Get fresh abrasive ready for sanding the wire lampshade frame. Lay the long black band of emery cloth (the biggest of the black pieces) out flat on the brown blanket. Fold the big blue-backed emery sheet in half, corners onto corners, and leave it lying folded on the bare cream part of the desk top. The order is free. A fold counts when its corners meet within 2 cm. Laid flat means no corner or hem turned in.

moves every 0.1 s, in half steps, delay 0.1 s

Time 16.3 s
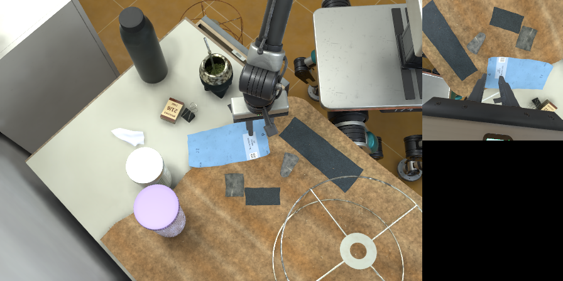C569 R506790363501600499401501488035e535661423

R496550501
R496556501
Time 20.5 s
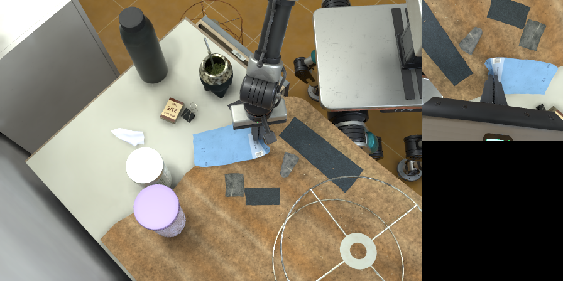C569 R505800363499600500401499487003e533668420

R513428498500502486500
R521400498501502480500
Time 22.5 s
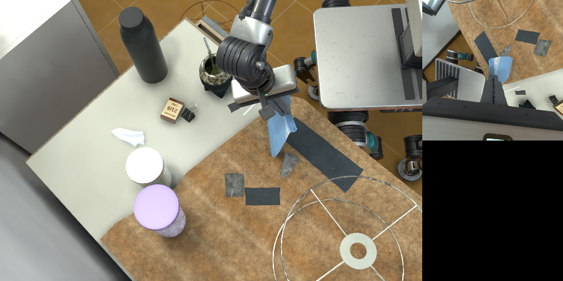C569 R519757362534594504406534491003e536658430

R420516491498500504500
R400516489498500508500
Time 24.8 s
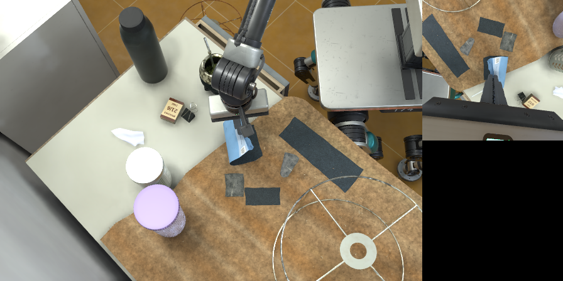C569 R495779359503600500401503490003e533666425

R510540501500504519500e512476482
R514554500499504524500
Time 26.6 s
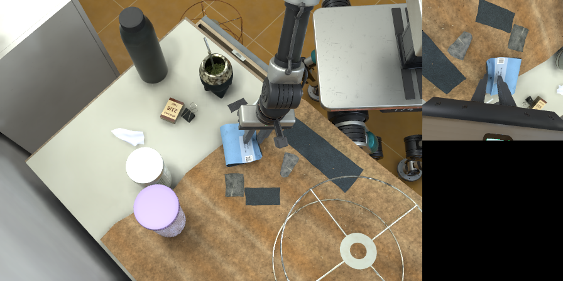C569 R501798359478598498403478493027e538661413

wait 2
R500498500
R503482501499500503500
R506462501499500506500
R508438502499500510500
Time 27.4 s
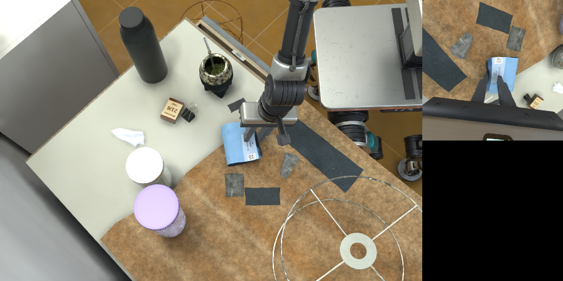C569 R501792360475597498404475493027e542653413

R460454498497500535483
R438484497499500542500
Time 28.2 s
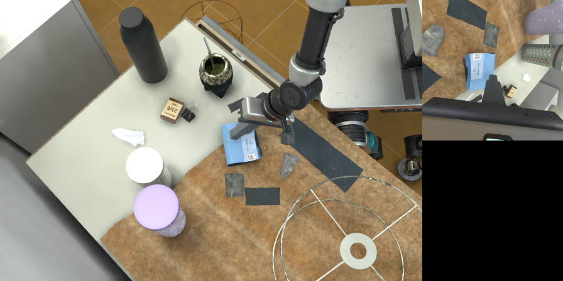C569 R488787359445583496417445494000e547652402

hold
hold
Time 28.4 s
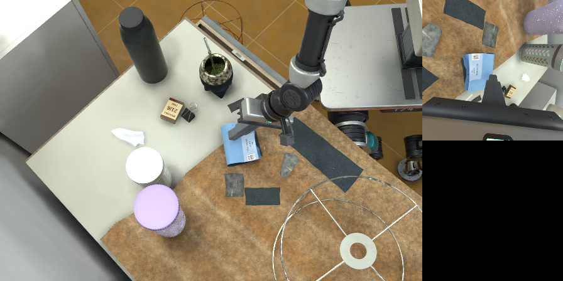C569 R487788359444583496417444494000e547653402

R495508496499496503500
R493516493501492504500
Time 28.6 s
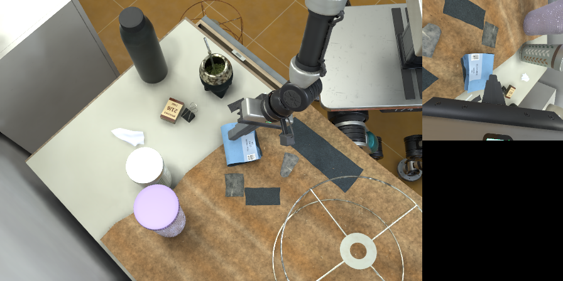C569 R487788358444583496417444494000e547653402

R491528489500488507500
R491538487500486507500
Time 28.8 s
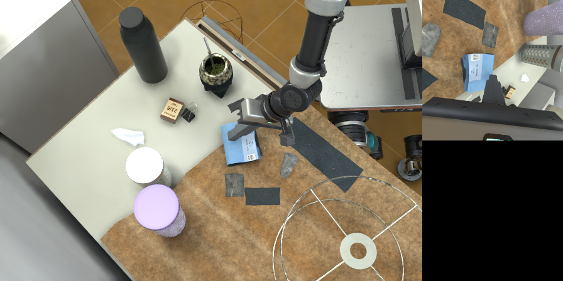C569 R487789358443582495418443492000e546655401

R493546490
R496546493
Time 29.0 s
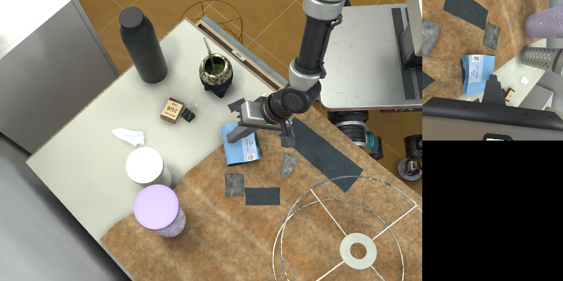C569 R486792357442581493420441489000e544658401

R498540497
R500532500
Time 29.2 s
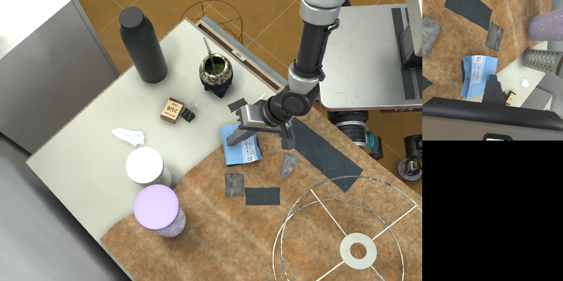C569 R486796356441581492420441488000e543661400

hold
hold
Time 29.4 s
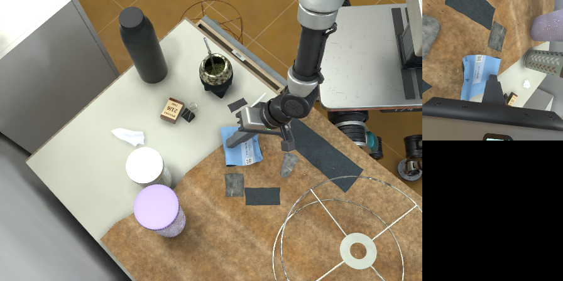C569 R485798356441581492420441488000e542663400

hold
hold
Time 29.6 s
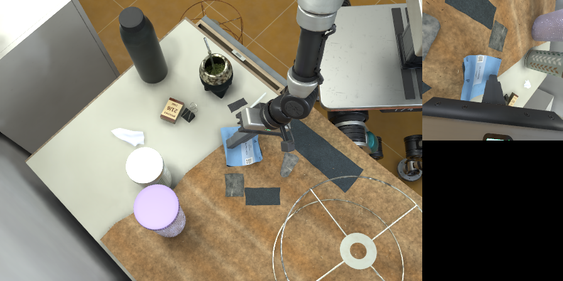C569 R485798356441580491421440488000e542663400

R496506501500502500500
R486506500500506500500
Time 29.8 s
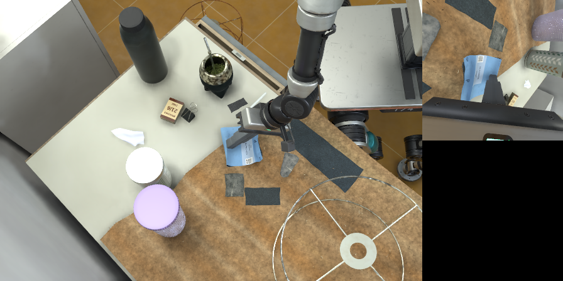C569 R485798356441580491421440488000e542663400

R466510499500510500500
R444514499500514500500
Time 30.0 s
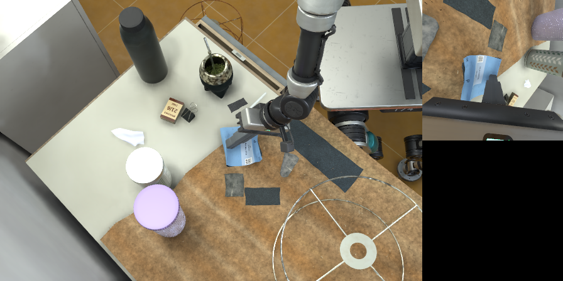C569 R483798356441580493420440491000e542663399

R428514500501518502500
R417510502501522504500
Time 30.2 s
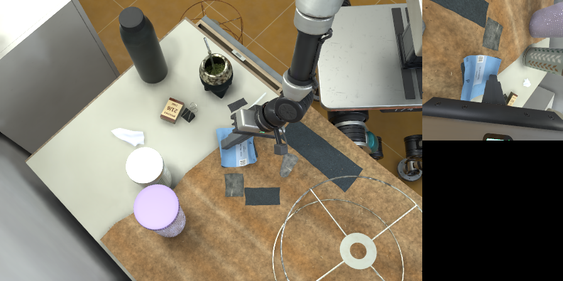C569 R479798356440580495420440493000e542665398

R412506505500524507500
R409504507500526507500
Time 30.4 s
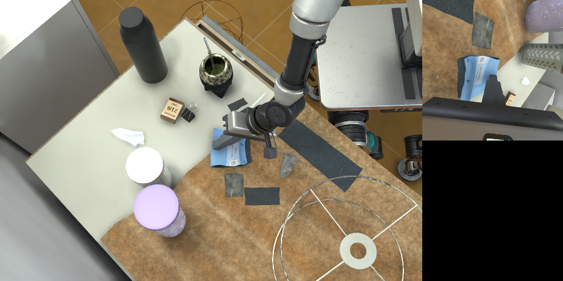C569 R471799356438579500421438500000e541668397

R410502509502526506500
R413498507501526504500
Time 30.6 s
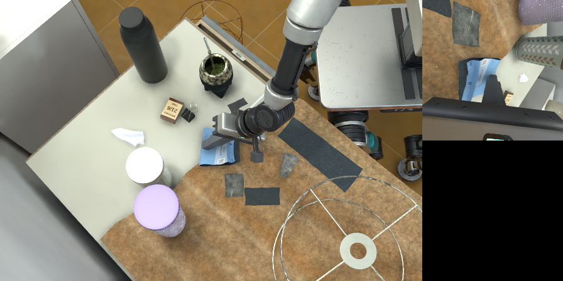C569 R466799357438578503422438504000e540672396

R416496507499524503500
R417500509500522500500
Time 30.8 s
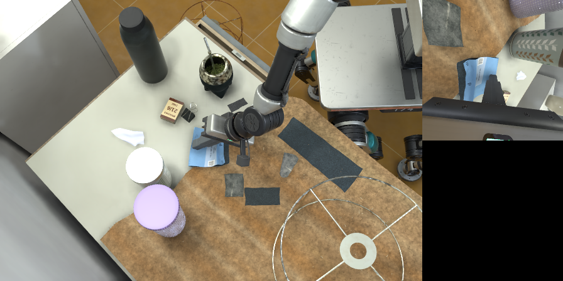C569 R458799357437578509423437510000e539676396

R416502510500520500500
R417502512500518500500
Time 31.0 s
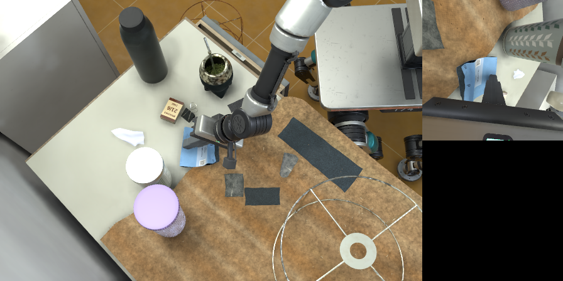C569 R453799358438578511423437513000e537681396

R417502512498516501500
R419502512499514503500
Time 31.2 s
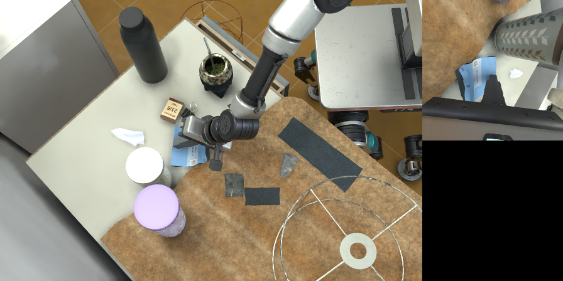C569 R446799359439578514424437517000e536687397

R427502512501512502500
R440502511
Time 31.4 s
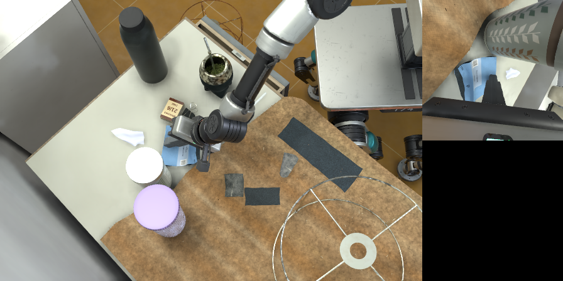C569 R440799359439578516425437519000e535693397

R458502509500506500500
hold
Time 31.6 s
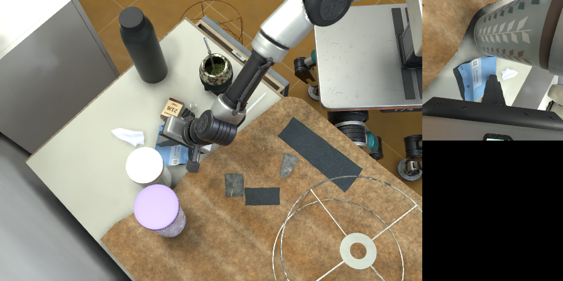C569 R436799360440578518425437521000e535697397

hold
hold
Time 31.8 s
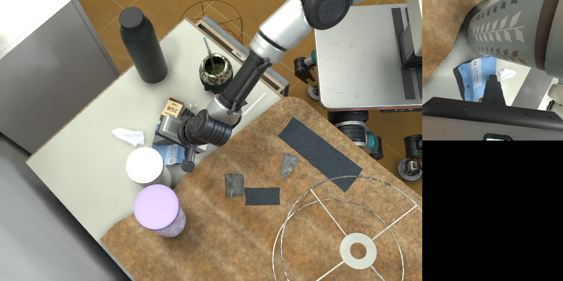C569 R435799360440578518425437521000e535699397

hold
hold
R499484498
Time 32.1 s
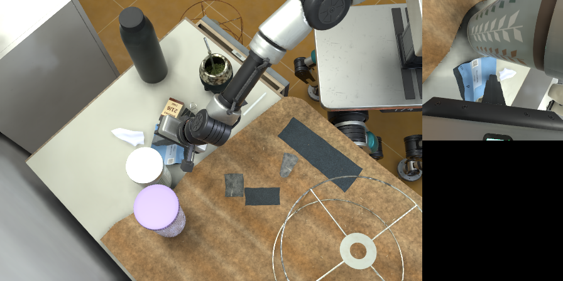C569 R435799361440578518425437521000e535699397

R500464500500500500510
R509432499500500500509
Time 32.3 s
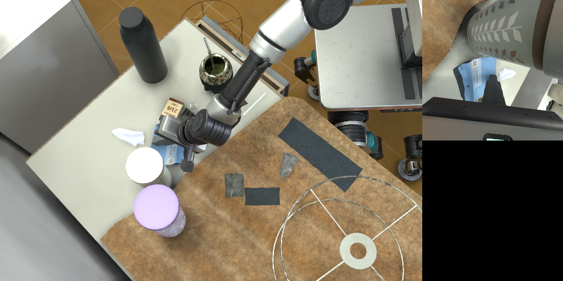C569 R435798360439578518425437521004e535698397

R523406502500500500527
R546392501
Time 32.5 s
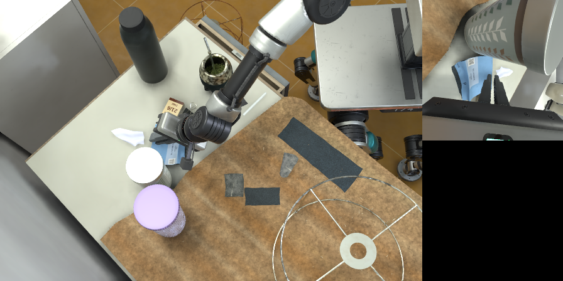C569 R436791360439577518426437521012e535691399

R568388501500500500540
R582388501500500500523
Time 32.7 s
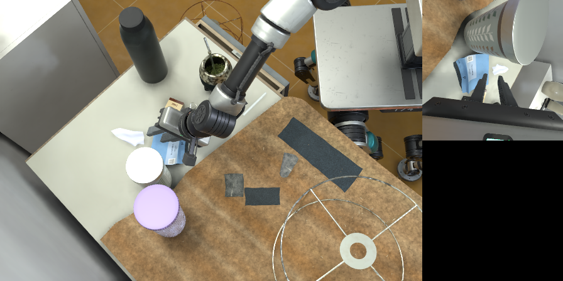C569 R440783360439577518426436521051e536680400

R588390502500502500522
R588394502
